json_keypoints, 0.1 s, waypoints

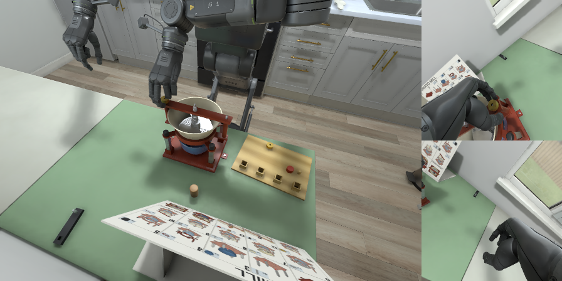R 413 -374 231, 0 0 -100, 100 -1 0, 16, tips 15 25 124, 15 69 125, 7 44 74, -10 40 66, -21 39 60. L 462 -85 202, -1 -1 -100, -100 2 1, 37, tips 20 -20 125, 24 -72 125, 7 -72 125, -10 -40 66, -21 -39 60. Base. Camera 867 192 562, -62 -19 -76, -32 95 3
{"right": {"points": [412.3, -374.8, 350.7, 394.7, -374.2, 230.6, 430.7, -374.6, 230.7], "thumb": [15.4, 25.1, 124.3], "index": [15.3, 68.7, 125.5], "middle": [6.5, 43.5, 74.0], "ring": [-10.0, 39.9, 65.9], "little": [-21.2, 38.7, 59.8]}, "left": {"points": [462.6, -84.1, 321.5, 433.5, -84.7, 201.7, 490.1, -85.7, 201.3], "thumb": [20.3, -20.1, 124.9], "index": [23.9, -71.7, 125.5], "middle": [6.7, -71.7, 125.3], "ring": [-10.1, -40.4, 65.9], "little": [-21.5, -39.4, 59.5]}, "base": [0.0, 0.0, 0.000]}

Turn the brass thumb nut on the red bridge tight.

{"right": {"points": [413.1, -373.8, 350.5, 395.1, -373.2, 230.4, 431.9, -373.6, 230.6], "thumb": [15.3, 25.3, 124.3], "index": [15.7, 68.5, 125.3], "middle": [6.5, 43.7, 73.5], "ring": [-10.0, 39.9, 65.8], "little": [-20.9, 38.6, 59.9]}, "left": {"points": [464.9, -85.1, 321.7, 440.8, -98.0, 201.7, 489.3, -72.7, 201.7], "thumb": [15.0, -22.3, 124.6], "index": [23.9, -71.6, 125.5], "middle": [6.6, -72.5, 125.2], "ring": [-10.1, -40.2, 65.4], "little": [-20.7, -39.5, 59.2]}, "base": [0.1, 0.1, 0.000]}
